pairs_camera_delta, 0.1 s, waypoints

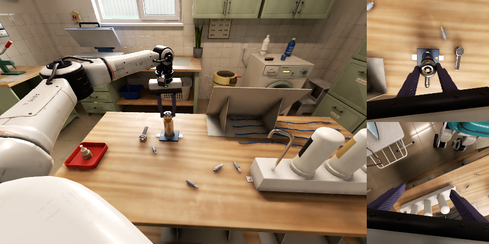R 420 13 65, 0 79 62, -82 -36 45, 128. L -74 -38 674, 0 79 62, -99 8 -11, 47. Head 35 38. Camera 531, 0 -79 -62

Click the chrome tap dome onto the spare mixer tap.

R: position x=+0 y=+0 z=+0 rotation rx=+0.0 ry=+0.1 rz=+0.1 | L: position x=+0 y=+7 z=+6 rotation rx=+0.1 ry=+0.1 rz=-0.1 grip=-12 | head pan=-0.6 tilt=-0.3
